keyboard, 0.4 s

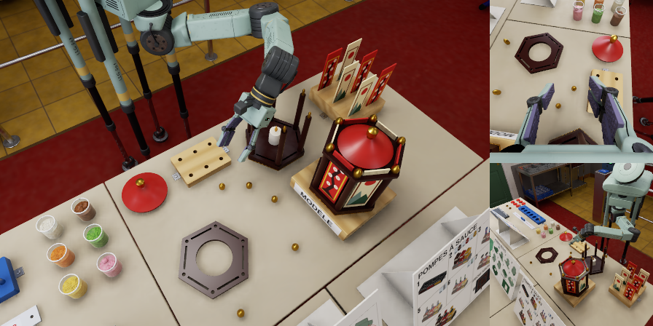R -17 721 520, -44 79 -43, -70 -1 71, 60. Base. Camera 902, 1 84 55, 100 -2 0

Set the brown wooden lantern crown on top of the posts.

> a36 f45 s73 i10 e6 l12
